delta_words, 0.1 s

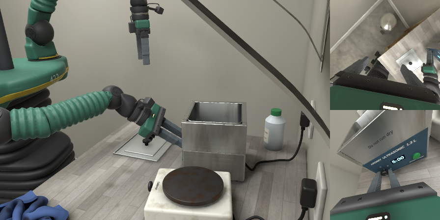R 39 410 813, 80 60 4, -23 36 -90, 25. L -93 195 1097, 0 100 0, 23 0 -97, 110. Camera 459, -2 35 94, 100 5 0

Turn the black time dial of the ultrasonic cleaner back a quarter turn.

R up 1 tipnear 10 tipleft 2 close 24 L right 0
